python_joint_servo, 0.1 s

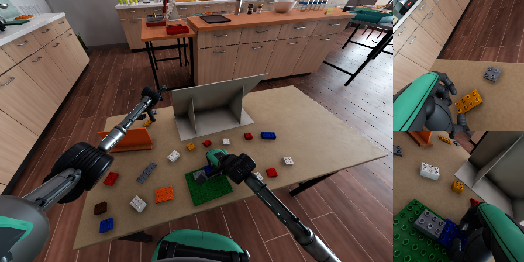R joints 15 23 -42 120 8 -73 24, 406 -15 739, 0 1 -100, 89 45 0, 8, tips 17 30 106, 18 62 107, 6 44 74, -10 41 66, -22 39 59. L joints 55 21 -32 57 -1 -88 83, 646 350 754, 0 0 -100, -33 -94 0, 23, tips 16 -20 106, 17 -73 108, 6 -43 75, -10 -40 66, -21 -39 60. Torso joints 218. Base. Head 7 40. Camera 151 10 1264, 65 9 -75, 12 -99 -2
right.servo_j([0.264, 0.403, -0.739, 2.096, 0.145, -1.272, 0.413])
right.gripper.move(0.008)
right.move_thumb(0.017, 0.030, 0.106)
right.move_index(0.018, 0.062, 0.107)
right.move_middle(0.006, 0.044, 0.074)
right.move_ring(-0.010, 0.041, 0.066)
right.move_little(-0.022, 0.039, 0.059)
left.servo_j([0.958, 0.361, -0.553, 0.988, -0.015, -1.535, 1.450])
left.gripper.move(0.023)
left.move_thumb(0.016, -0.020, 0.106)
left.move_index(0.017, -0.073, 0.108)
left.move_middle(0.006, -0.043, 0.075)
left.move_ring(-0.010, -0.040, 0.066)
left.move_little(-0.021, -0.039, 0.060)
torso.move(0.218)
base.move(0.000, 0.000, 0.000)
head.move(0.121, 0.697)

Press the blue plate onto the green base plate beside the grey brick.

right.servo_j([0.257, 0.405, -0.742, 2.086, 0.139, -1.256, 0.414])
right.gripper.move(0.007)
right.move_thumb(0.017, 0.031, 0.107)
right.move_index(0.018, 0.063, 0.107)
right.move_ring(-0.010, 0.040, 0.066)
right.move_little(-0.021, 0.039, 0.059)
left.move_index(0.016, -0.074, 0.108)
